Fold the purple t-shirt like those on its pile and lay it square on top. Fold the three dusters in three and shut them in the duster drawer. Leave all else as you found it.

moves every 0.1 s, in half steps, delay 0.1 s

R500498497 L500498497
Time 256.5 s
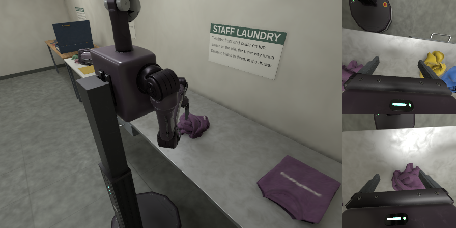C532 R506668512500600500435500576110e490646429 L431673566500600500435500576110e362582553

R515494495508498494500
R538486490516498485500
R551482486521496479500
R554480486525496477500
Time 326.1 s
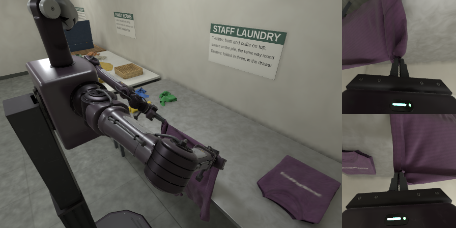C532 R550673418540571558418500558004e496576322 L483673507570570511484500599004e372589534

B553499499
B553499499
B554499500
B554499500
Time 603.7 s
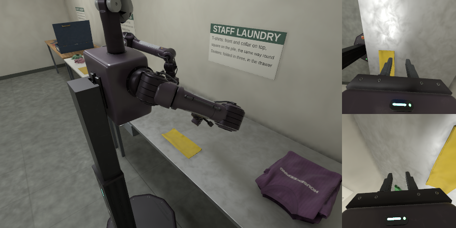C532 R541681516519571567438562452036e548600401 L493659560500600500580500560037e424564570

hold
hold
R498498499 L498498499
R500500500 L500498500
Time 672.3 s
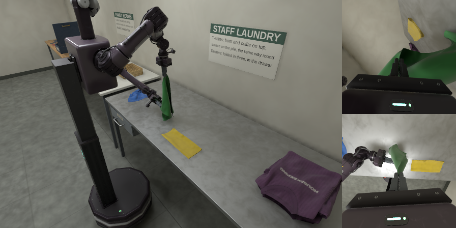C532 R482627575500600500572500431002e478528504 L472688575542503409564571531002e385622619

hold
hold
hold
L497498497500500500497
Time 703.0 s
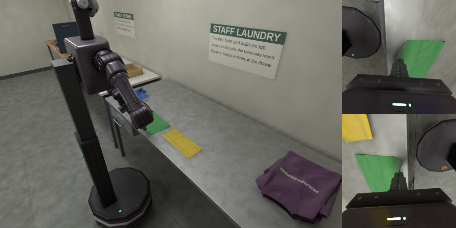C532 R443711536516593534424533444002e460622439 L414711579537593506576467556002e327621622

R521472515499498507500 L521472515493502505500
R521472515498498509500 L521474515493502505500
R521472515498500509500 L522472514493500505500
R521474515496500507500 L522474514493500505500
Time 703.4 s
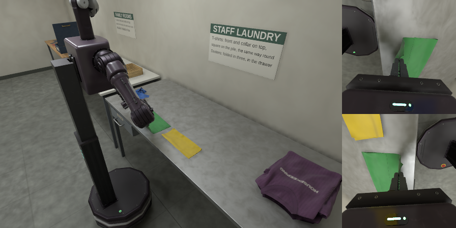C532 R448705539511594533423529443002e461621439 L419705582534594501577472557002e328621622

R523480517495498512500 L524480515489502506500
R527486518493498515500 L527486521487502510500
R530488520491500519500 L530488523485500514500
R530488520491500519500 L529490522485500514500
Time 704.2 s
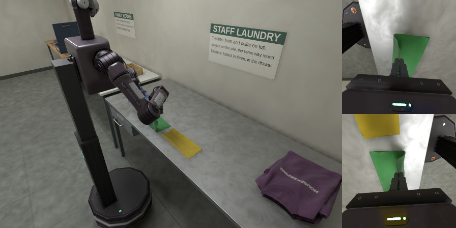C532 R462699548486596523420502441002e467628459 L432699591517597481580498560002e349627623

R531510522489500519500e539486565 L529510522484500515500e571486519
R530510520489500519500e536484565 L529510522484500515500e572484514
R528508519489500519500e532480567 L528508519484500515500e575480511
R528510519489500519500e529480570 L527510518484500515500e577478508
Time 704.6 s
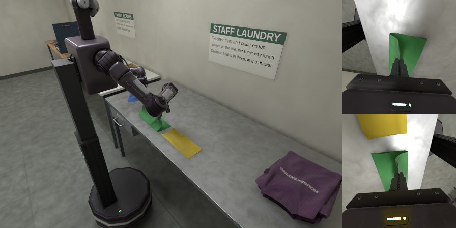C532 R468701553473595515420487441002e474625469 L439701596507595470579513559002e360624626

R524514518490500518500e525478566 L524514518487500515500e574478503
R521518515491500513500e520478562 L521518515490500512500e568480498
R519520514492500512500e515478563 L519520514491500511500e566478494
R518520513492500512500e509478569 L518520513491498511500e571478488
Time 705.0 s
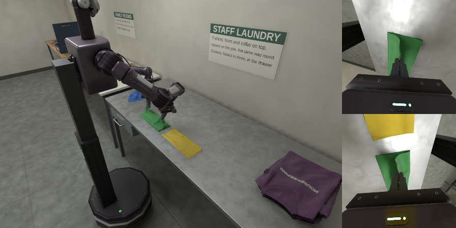C532 R474705557461592508423473442002e479621482 L444705600497592461577527557002e375620627

R519520514492500512500e504478578 L519520514490498512500e579476478
R521520513492500512500e494482587 L518520513491500511500e588474468
R518518510492502509500 L516518512492500509500e589476458
R511518509493500508500 L511518509493500508500e595478439
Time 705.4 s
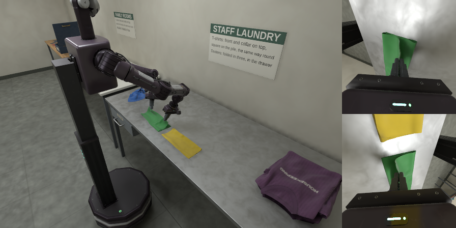C532 R479710560452588503426462444002e480617497 L449710603489588454574538555002e391615622

R499518502493500508500 L501520498495498506500e586484434
R494512498495500506500e463480589 L497514497498498506500e565486440
R506504502497500500500e465478578 L502502507e549488450
R524496521504502493500e480476551 L512496510501500498500e530490468
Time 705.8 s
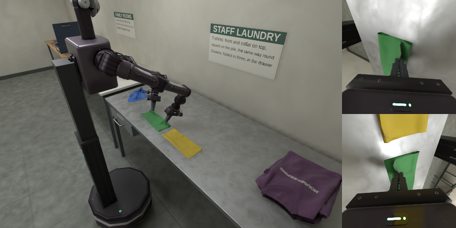C532 R480714561447585500428456446002e475613515 L451714604485586450572544554002e406611610

R514498517504502495500e501478517 L507500504500500500500e513490488
R494502489496500505500e514480499 L494502498497500503500e506492500
R484502476493498508500e510490498 L487500497497500503500e502498501
Le501502498
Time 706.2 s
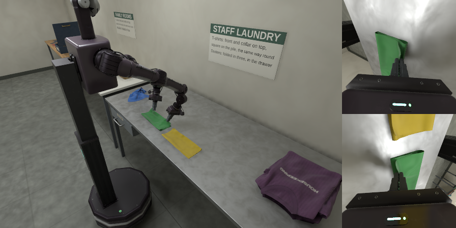C532 R482715563448585499428456446002e474609521 L453715605484585450571545554002e410609606

R494496492
hold
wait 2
R494496495500500500520 L494496495500500500520
R492496493 L492494493
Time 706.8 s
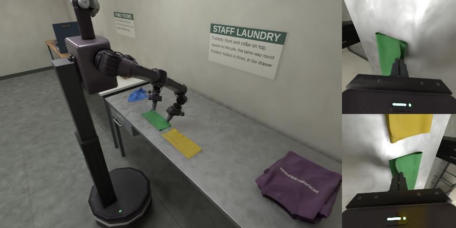C532 R482715562447585499429455446002e475608520 L453715606484585450571545554002e410609607

R491496492500502500500 L491494492
R489496491 L490494494
R492494491498500499509 L490492494500502500529
R502480494500500497500 L495478503501502498500
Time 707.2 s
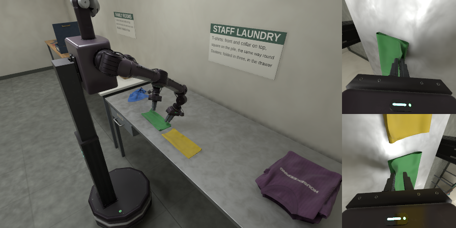C532 R482715562447585499428455447022e476608519 L452715605484585450571545554012e410609608

R514464499504500495500 L501464514504500495500e488474545
R521456500505500494500 L503456521504500495500e480462554
R520454499502500494500 L501456517504498495497e477468549
R512446489502500489500 L493462499511492496497e452482556
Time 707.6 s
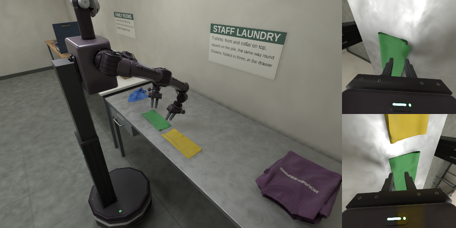C532 R485709562450586501427458446031e483604512 L453709608485586451573543554031e406604617

R506436481502498483503 L483462483520486499500e432488563
R504426477501496477500 L480458475523484498497
R502420476501496474500 L479456469525482498497
R505414475501496474500e526444446 L479454469527480499497
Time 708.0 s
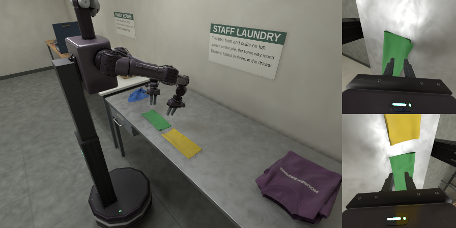C532 R488696559461592501423468445031e492595497 L451701607491592462568534565026e392600631

R505414475501496474500e523428461 L479454472525478498497
R505416475499496473500e516422472 L478456473525478498497
R505416475499496473500e511424478 L477456472527480499500
R505414475499496473500e504422480 L478454470527480499497e511478502
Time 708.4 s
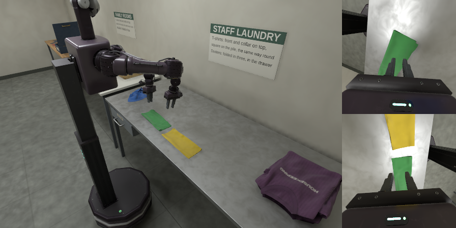C532 R489677554481598500419485443034e496581485 L447691601498598481556517581020e383596637

R507414474500496476500e499416486 L479454472527478499500e526462501
R504432480500498482500e495430493 L481464479521484500497e532462496
R499470489499498492500 L489484491510492501500e518480497
R500494497 L497498497502498501497
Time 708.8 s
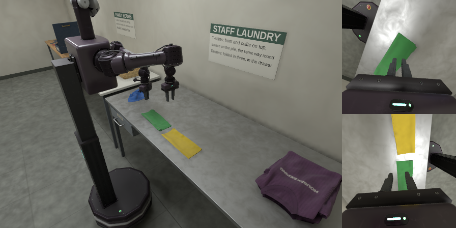C532 R491659549500600500419500441034e496563480 L442681595500600500544499590014e387589638

hold
L499500502500500500497
hold
hold
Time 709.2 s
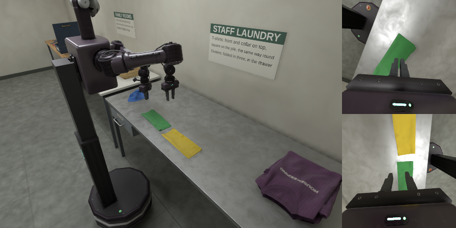C532 R491659549500600500420500440034e496563480 L443682595500600500543500590005e388589637

hold
R496498499 L497498497
L497498497
hold
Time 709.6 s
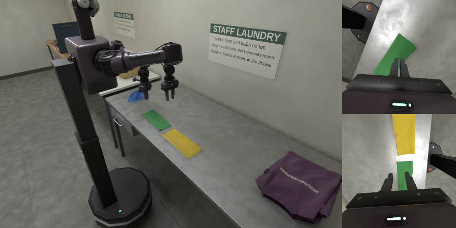C532 R491659549500600500420500440034e496563480 L442681595500600501543499590005e387589637

hold
R496498499 B500502500
B500509500
B500518500
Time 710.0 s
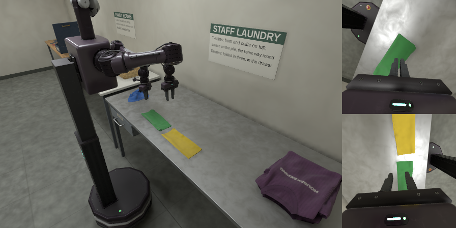C532 R490659549499600500420500440034e496563481 L442681595500600501543499590005e387589638

B500528500
B499537500
B499544500
B499550500
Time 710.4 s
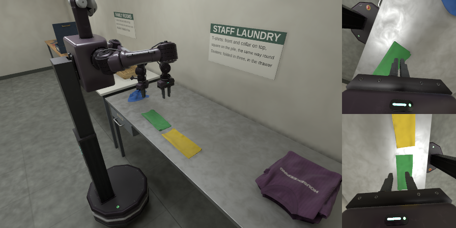C532 R480659562500600500420500440034e486563494 L432681608500600501543500590005e377589651

L497498497 B499555501
B499559500
B500561500
B500562500
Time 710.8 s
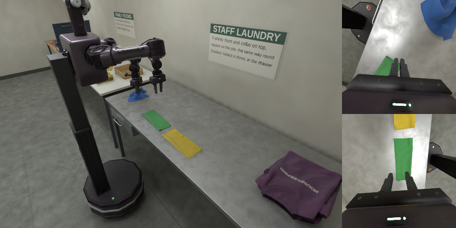C532 R467659579500600500420500440034e475563509 L419681626500600501543499590005e366589666

B499562501
B499559501
B499555500
B499550500
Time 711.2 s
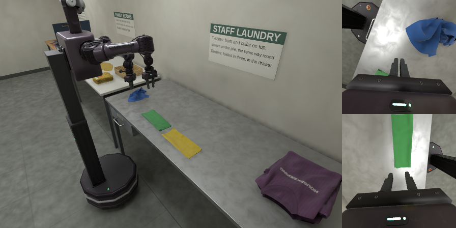C532 R450659602500600500420500440034e459563530 L402681648500600500543500590005e349589687

B499543500
B500535500
B500527500
B500519500
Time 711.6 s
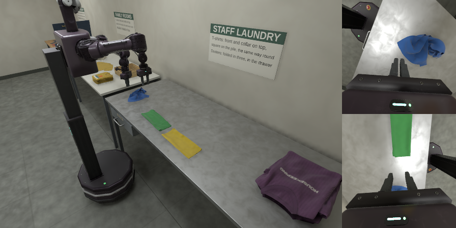C532 R439659616500600500420500440034e447563546 L391681662500600500543500590005e338589702

B500509500
hold
hold
hold
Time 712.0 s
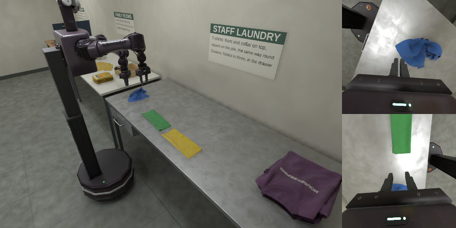C532 R438659618500600500420500440034e444563550 L389681664500600501543500590005e335589706

hold
hold
L495542506e508510494
L498584509e508530488
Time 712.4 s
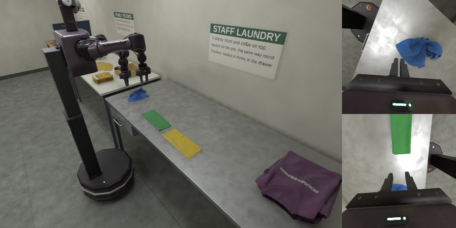C532 R438659618500600500420500440034e444563550 L390682664500600501543499590005e335589706

L499600507e507544482
L500600506498500499500e510544479
L499600507
L498592509
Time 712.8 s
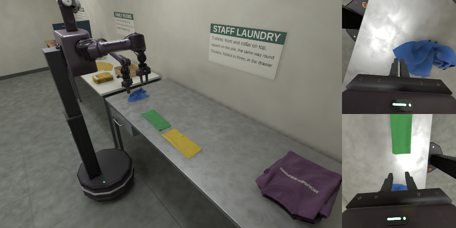C532 R438659618500600500420500440034e444563550 L390705666500600500543500590005e336597703

L496568505
L498540499
L498528499
L498524499
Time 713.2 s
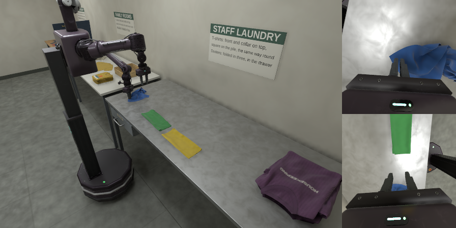C532 R438659618500600500420500440034e444563550 L390718667500600500543500590005e337605699

L498514499
L497504500
hold
hold
hold
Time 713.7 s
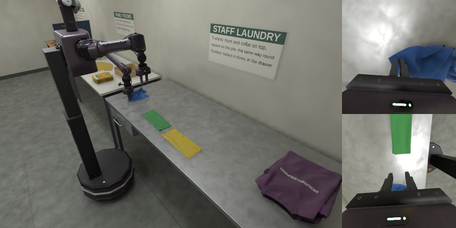C532 R438659618500600500420500440034e444563550 L390721667500600500543500590005e338607698

hold
L498500499
L498502499500502500500
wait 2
L497500500
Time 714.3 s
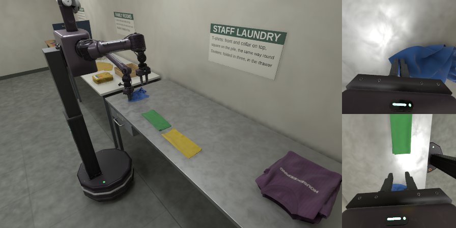C532 R438659618500600500420500440034e444563550 L390721667500600500544500590005e338607697

hold
L497502500
L498502499
L498502499
L500502500
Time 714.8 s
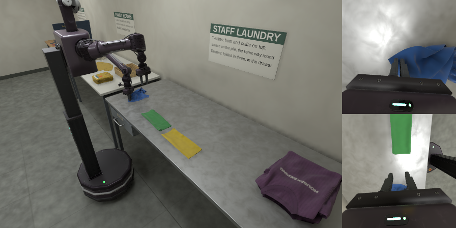C532 R438659618500600500420500440034e444563550 L390722667500600500544500590005e338607697

L498502499
hold
hold
L497502500
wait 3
L494500498
L482500490500506500500
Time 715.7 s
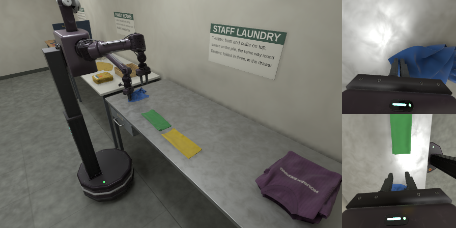C532 R438659618500600500420500440034e444563550 L390722667500600500544500590005e338607697

L466502481500512500500
L459502478500516500500
L457502476500516500500
L457502476500516500500
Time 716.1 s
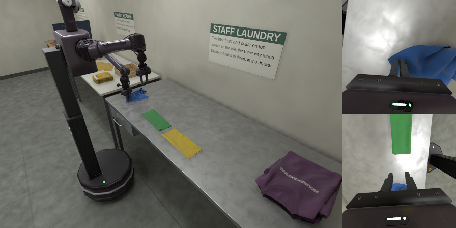C532 R438659618500600500420500440034e444563550 L385722664500600500550500586005e336607699

L458502475500516500500
L458502475500516500500
L457502476500516500500
L457502476500516500500
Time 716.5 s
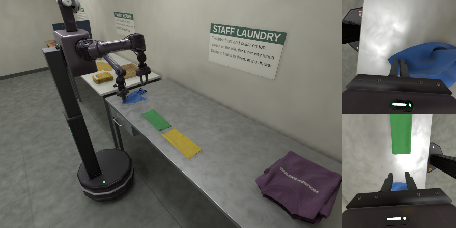C532 R438659618500600500420500440034e444563550 L376722659500600500560500580005e332607700

L457502476500516500500
L457502476500516500500
L457502476500518500500
L457502476500516500500
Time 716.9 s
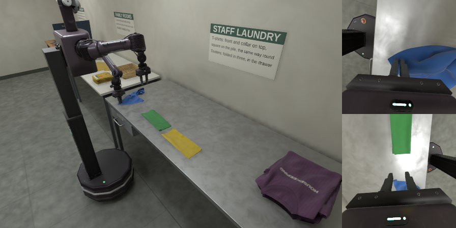C532 R438659618500600500420500440034e444563550 L368722654501600500569500572005e329607702

L460502476502516501500
L457502476502516501500
L460502476500516500500
L475502486
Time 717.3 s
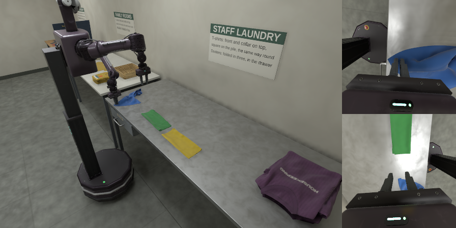C532 R438659618500600500420500440034e444563550 L360722649500600500578499563005e327608702

L488502495
hold
hold
L496502499
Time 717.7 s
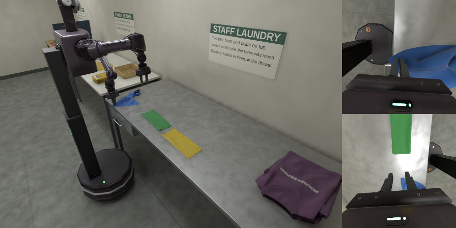C532 R438659618500600500420500440034e444563550 L357722648501600500580499560005e326608702

L494502498
L491502495
L490502494
L491502495
L493502496
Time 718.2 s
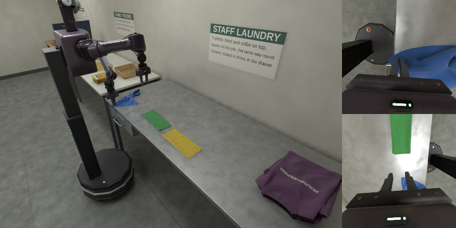C532 R438659618500600500420500440034e444563550 L356722647501600500580499560005e326609702

hold
hold
hold
L498480499500500500504
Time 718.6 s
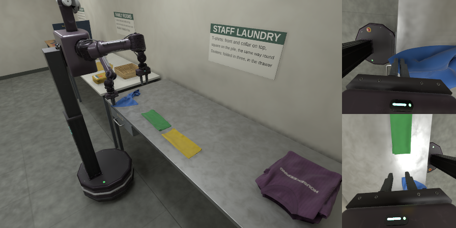C532 R438659618500600500420500440034e444563550 L355722647501600500580499560005e326609702

L496466499501502498519
L493474496506504490500
L484490491513508482500
L481494489515510476500
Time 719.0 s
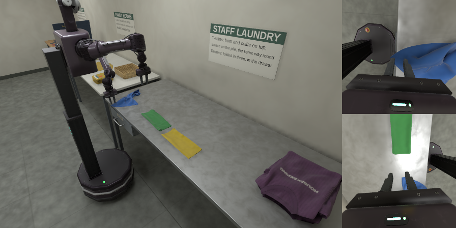C532 R438659618500600500420500440034e444563550 L354717646508600505582491557024e324607704

L481494489515510476500
L482494490515508476500e487502502
L482494490515508476500e501502498
L484496491513508482500e522498495
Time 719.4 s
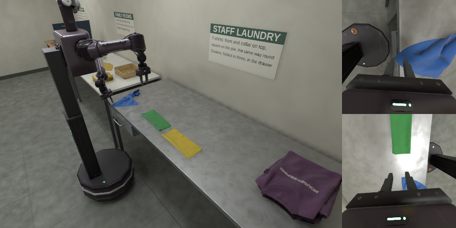C532 R438659618500600500420500440034e444563550 L350716644524596513582473550024e322608704

L490496494509506487500e531496492
L495498488503504487500e498512493
L492498491505504488511e454532495
L491500495506504487500e431548488
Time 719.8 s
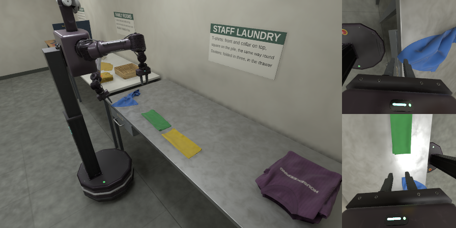C532 R438659618500600500420499440034e444563550 L348716642534592517581461545024e325609703

L493502499509504484500e424560474
L493504505510504482500e445554469
L495504506511504481500e478542468
L500506500511506475500e490546460
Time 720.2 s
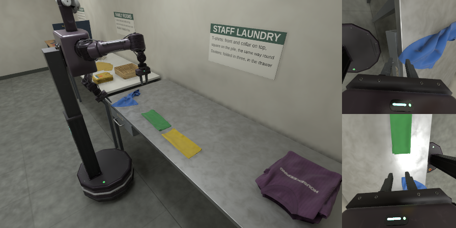C532 R437659618500600500420500440034e444563550 L347716643544587522577450539035e311620698

L500508497512506471500e482552450
L495508496515506468500e466552447
L495506493516508466500e429544447
L494506495516508466500e404532449
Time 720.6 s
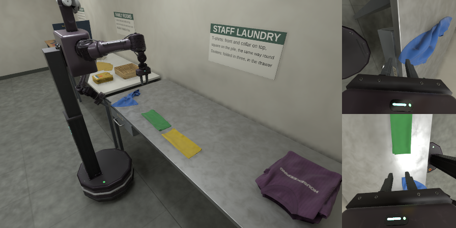C532 R438659618500600500420499440034e444563550 L347718642563573526567432530035e306630689

L491508498515506468500e407522449
L493508496515508468500e421518445
L493506496513508469500e435516444
L494504498509506481500e462510465
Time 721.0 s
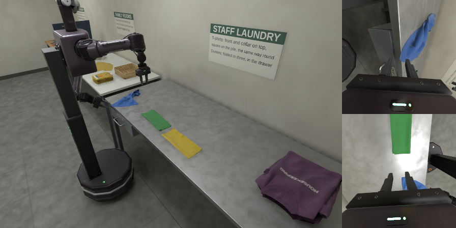C532 R438659618500600500420500440034e444563550 L345720641582550529547413517035e284637674

L496502499504502493500
hold
hold
hold
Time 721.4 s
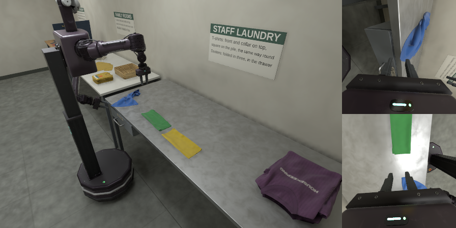C532 R438659618500600500420500440034e444563550 L345720641583547529544412515035e282638672

hold
L500500500500500500497
L504500501
L507502504
L510502503e496496502
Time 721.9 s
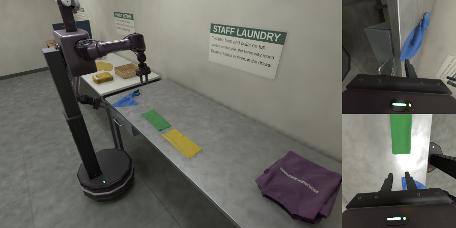C532 R438659618500600500420500440034e444563550 L345720642583547529545412515032e282638673

L510502503e494496500
L507502504e496498502
L507502504e497498503
L507502504498500499497e497498503
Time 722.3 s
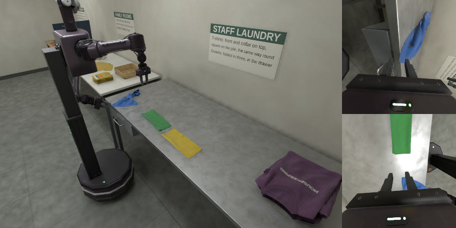C532 R438659618500600500420500440034e444563550 L348721643583547529545412515032e281637673

L507500504e497498503
L509498505500500500500e497498503
L510498503e497498503
L509498502e499498502
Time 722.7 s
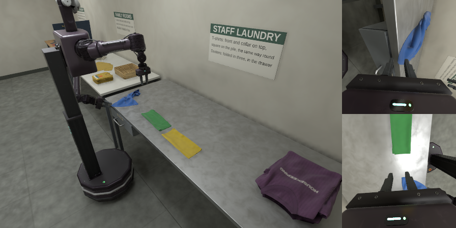C532 R438659618500600500420500440034e444563550 L350721644583547529544412516029e280637673

L509498505e497498503
L507496504500500500497e497496503
L502492501e495496503
L500490500e493494505
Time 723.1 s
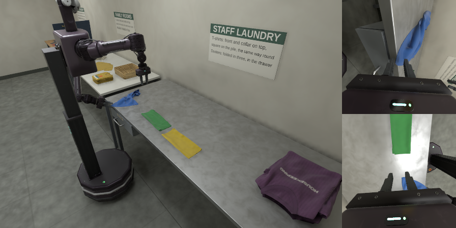C532 R438659618500600500420500440034e444563550 L352720644583547529544412516026e280636673

L498488499e490496505
L498486499e490494505
L498488499e490494505
L500490500500500500497e493496502
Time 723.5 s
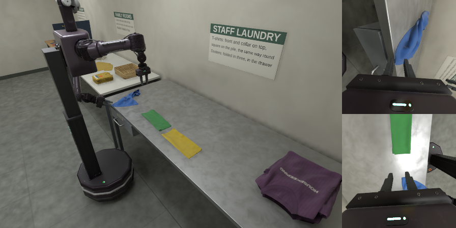C532 R438659618500600500420500440034e444563550 L352718645583547529544412516026e278635674

L503496503e496498502
L507500504e499498502
L509502505500500500497
hold
